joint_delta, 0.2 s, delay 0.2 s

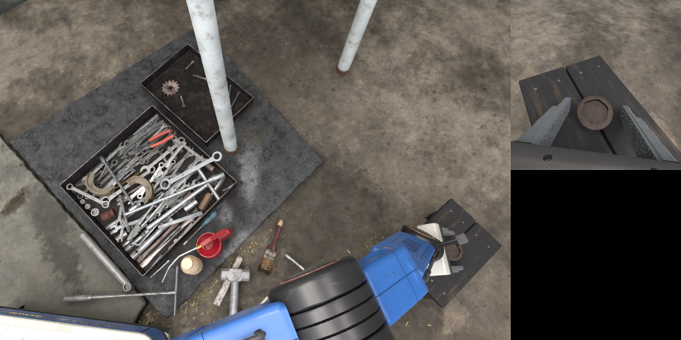R joints 62 72 73 51 -18 142, 723 -1048 147, 13 -70 -70, -98 -19 0, 87. Camera 558 -507 1167, 32 5 -95, 12 -99 -1

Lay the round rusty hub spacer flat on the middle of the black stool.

R499492510502497499501
